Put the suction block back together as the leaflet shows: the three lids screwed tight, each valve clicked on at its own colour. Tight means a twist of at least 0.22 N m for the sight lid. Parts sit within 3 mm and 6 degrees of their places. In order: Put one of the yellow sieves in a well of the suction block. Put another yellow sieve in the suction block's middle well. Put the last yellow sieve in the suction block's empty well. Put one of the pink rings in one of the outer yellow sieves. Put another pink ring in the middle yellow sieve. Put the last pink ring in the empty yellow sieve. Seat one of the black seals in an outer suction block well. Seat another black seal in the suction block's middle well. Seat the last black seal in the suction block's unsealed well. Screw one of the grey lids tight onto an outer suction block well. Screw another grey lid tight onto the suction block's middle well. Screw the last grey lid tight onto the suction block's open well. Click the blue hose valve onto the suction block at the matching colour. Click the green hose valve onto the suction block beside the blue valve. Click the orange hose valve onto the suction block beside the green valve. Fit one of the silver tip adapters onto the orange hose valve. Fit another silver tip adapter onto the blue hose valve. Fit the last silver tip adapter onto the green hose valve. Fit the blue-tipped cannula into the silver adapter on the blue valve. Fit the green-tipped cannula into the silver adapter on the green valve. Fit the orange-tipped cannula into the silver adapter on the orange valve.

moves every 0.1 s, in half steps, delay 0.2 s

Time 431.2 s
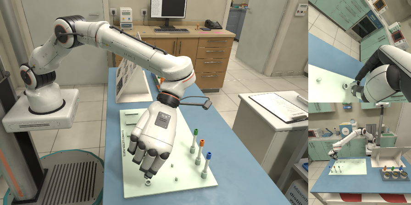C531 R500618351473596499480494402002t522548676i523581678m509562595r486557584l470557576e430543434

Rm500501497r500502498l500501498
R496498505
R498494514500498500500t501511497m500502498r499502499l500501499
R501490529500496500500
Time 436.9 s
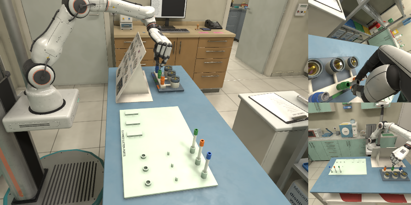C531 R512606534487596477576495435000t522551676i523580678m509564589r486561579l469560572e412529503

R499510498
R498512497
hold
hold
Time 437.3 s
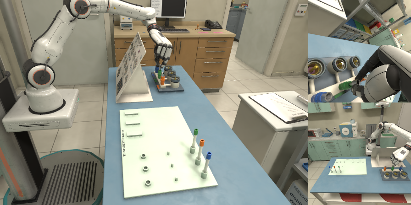C531 R513608535486596477576496435000t522551676i523580678m509564589r486561579l469560572e413530503

hold
R499498498
R499500498
R499504498
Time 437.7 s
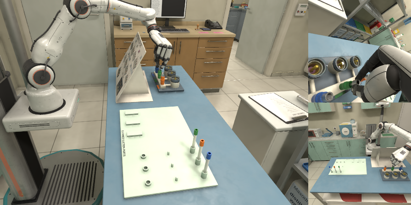C531 R513609535486596477576496435000t522551676i523580678m509564589r486561579l469560572e413530503

R498510497
R498512497
R498510497
R499504498
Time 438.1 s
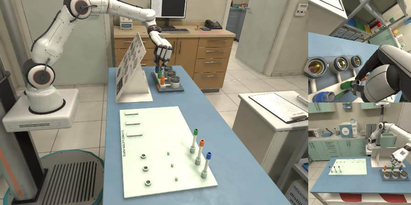C531 R513610535486596477576496435000t522551676i523580678m509564589r486561579l469560572e414530504

R499500498
hold
hold
Rt501507498i501493498
Rt500502500i500498500
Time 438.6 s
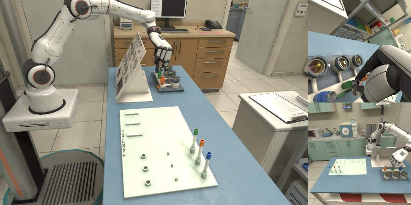C531 R513612535486596477576496435001t522550676i523581678m509564589r486561579l469560572e414531504

Rt500499500i500500499
Rt500499500i500500499
Rt500499499i500501499
Rt501498500i500502500
Rt500494500i499507500m500500503r500499502l500499502
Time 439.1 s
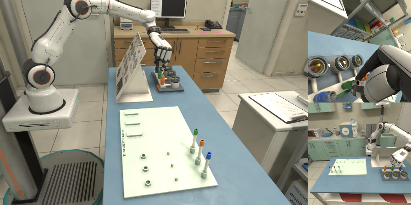C531 R513612535486596477576496435005t522548676i522583678m509564589r486561579l469560572e414531504

Rt500493501i499508500m500501506r501495505l501496504
Rt499496500i499506500m499499507r500497509l500498506
Ri499502500m499498511r500499505l502497506
R499494498i500499500r500500504l501499508
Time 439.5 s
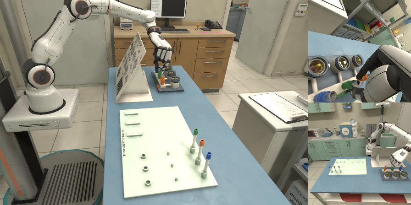C531 R513612535486596477576496435015t522542676i522591678m510564593r486557583l469557575e414531504

R499482498m500499507r500501505
R499472498t500500501
R498468497m500500503r500500503l500500502
R498474497r500500503
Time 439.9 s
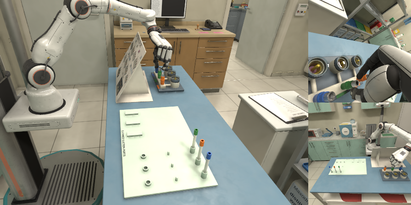C531 R513609535486596477576495435014t522542676i522592678m509562603r486557590l470555583e414530504

R499482498r500499502
hold
hold
R501494484t500502500l501500500
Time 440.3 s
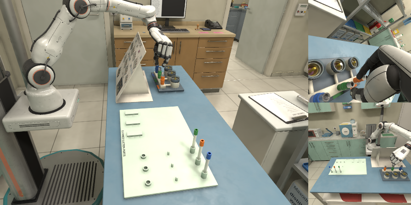C531 R513605535486596477576496435013t522542677i522591678m509561605r486557593l469555585e413530503

R504486468500496500500t500503499i500498499
R506476444502494499500t500507498i500494499m500500498r500500498l501501498
R511470426503492498500t500502500i499500500m500501500r499500500l500501500
R515468408505490496500t500504499i500497499m500500499r500500499l500500499
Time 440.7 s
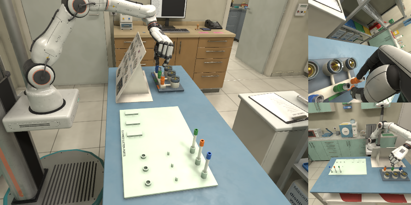C531 R514603530487596477577496437011t522544677i522590677m509562605r486557594l470555585e412528501

R517470397505488496500t500507498i501494498m500500496r500501496l500500497
R518474391504488495500t500497501i500500501m500500501r500500501l500500501
R518480388502488496500
R517488389503488498500
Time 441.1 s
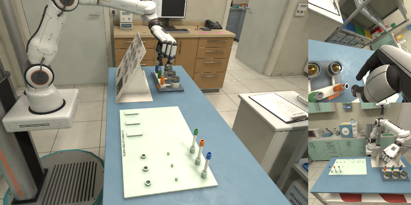C531 R517598511490597479582496443001t522551675i523584676m509562602r486557591l470556582e406521490

R516494392505488496500
R517496387504488495500t500499500
R518496388504488495500
R518498388504488495500
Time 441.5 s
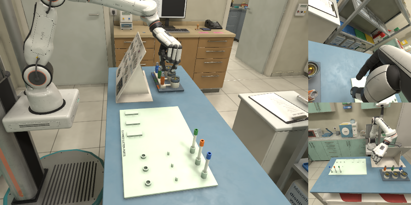C531 R521596487494598481587496451010t521544677i522589678m509562605r486557594l469556585e399516479

R518498391504488495500
R518498391504488495500
R518496388502488496500
R517496389503490498500
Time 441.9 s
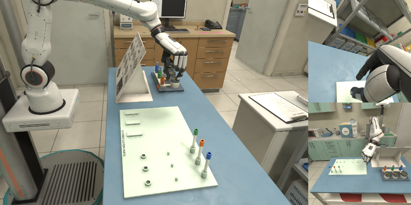C531 R525596464497599484591496459011t521543677i522589678m509562605r486557594l469556585e394514472

R518498388505490496500
R520500387504488495500
R518500391504488495500
R518500391504488495500
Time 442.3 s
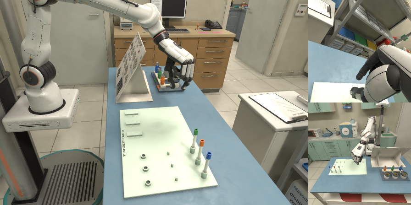C531 R530596440500599487594496467011t521543677i522589678m509562605r486557594l469556585e395514466

R519502390504488495500
R520504387504490495500
R518506391503490498500
R518508391503488498500
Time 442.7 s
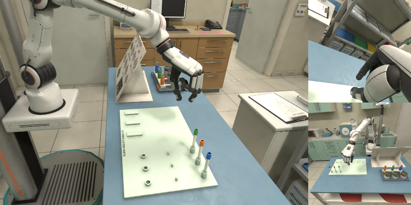C531 R534596416503599490597494476011t521543677i522589678m509562605r486557594l469556585e401516459

R520510392505488496500
R519512393505488496500
R517512394505488496500
R518514391505490496500
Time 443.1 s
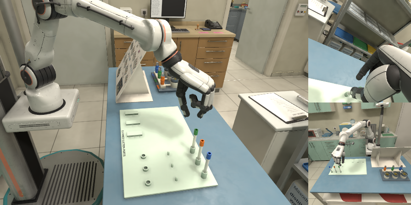C531 R538598393505600494599494485011t521543677i522589678m509562605r486557594l469556585e410523447

R518514396505490496500
R515514405503490498500
R513510419502492496500
R511506440502494496500
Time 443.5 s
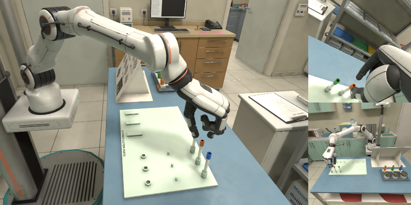C531 R542601370506600498600494494011t521543677i522589678m509562605r486557594l469556585e420536431

R505504459500496497500
R502502479
hold
R498496501500500500500
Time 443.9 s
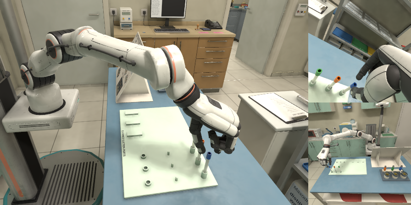C531 R544603358507600500600493498011t521543677i522589678m509562605r486557594l469556585e427552420

hold
hold
hold
hold
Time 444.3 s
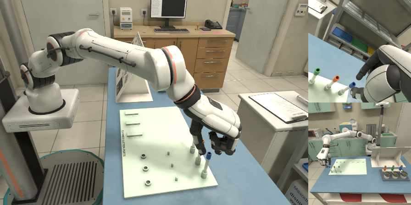C531 R544603357507600500600493498011t521543677i522589678m509562605r486557594l469556585e428554419

hold
R499496506
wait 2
R497498502
hold
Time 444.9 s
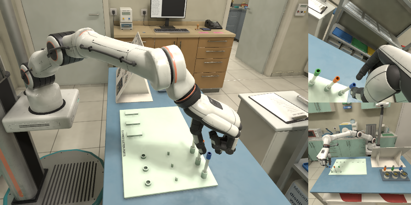C531 R545603358507600500600493498011t521543677i522589678m509562605r486557594l469556585e428553419

hold
R497502502
R498510504
R500518503
R498520501
R497520502
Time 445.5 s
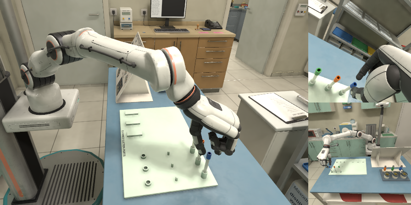C531 R544605358507600500600493498011t521543677i522589678m509562605r486557594l469556585e427553419

R497512502
hold
R498498501
hold
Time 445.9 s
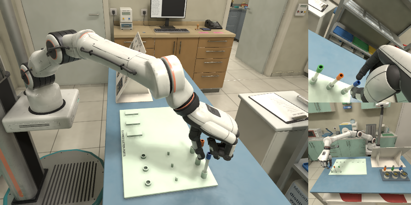C531 R545609358507600500600493498011t521543677i522589678m509562605r486557594l469556585e427552420

hold
Rt500504500i500497500
Rt500506500i501494500
Rt500506500i501494500
Rt500506500i501494500
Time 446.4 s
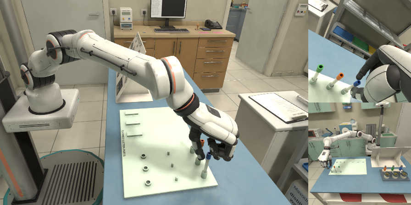C531 R545609358507600500600493498010t521544677i522588678m509562605r486557594l469556585e427552420

Rt500505500i500494500
Rt500503500i500496500
Rt500505498i500495498m500500499r500500499l501500499
Rt501510496i502491496m500500496r500500496l501500496
